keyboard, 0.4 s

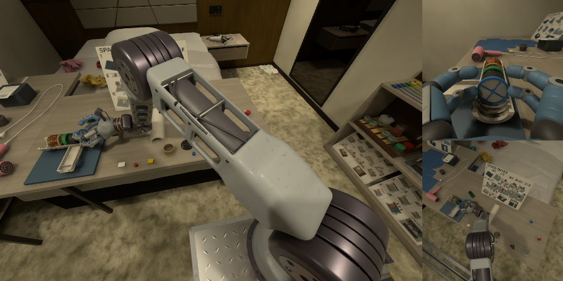R -531 470 424, -98 7 -18, -18 0 98, 38, tips 19 -27 131, 18 27 131, -18 31 132, -18 -31 132. Base. Camera 559, 0 78 63, 100 0 0

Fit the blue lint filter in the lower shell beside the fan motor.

> d4 f7 middle 0 -1 0 ring 0 2 -1
